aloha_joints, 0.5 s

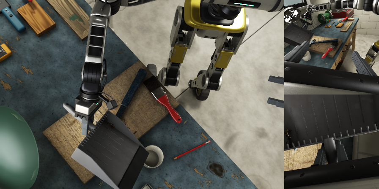R joints 94 68 -90 68 -91 54 -70, 601 -514 207, 64 -2 -76, 72 -34 61, 22. L joints 55 39 -31 92 -49 83 -79, 431 93 312, -23 -95 -21, -86 30 -40, 110. Torso joints 440. Camera 888 -465 1330, -36 11 -93, -6 99 14
[0.963, 0.685, -0.547, 1.614, -0.862, 1.441, -1.382, 1.00, 1.648, 1.187, -1.570, 1.187, -1.590, 0.949, -1.215, 0.20, 0.440]

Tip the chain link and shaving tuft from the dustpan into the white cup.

[0.962, 0.685, -0.547, 1.614, -0.862, 1.442, -1.383, 1.00, 1.686, 1.136, -1.592, 1.197, -1.684, 1.012, -1.154, 0.00, 0.440]
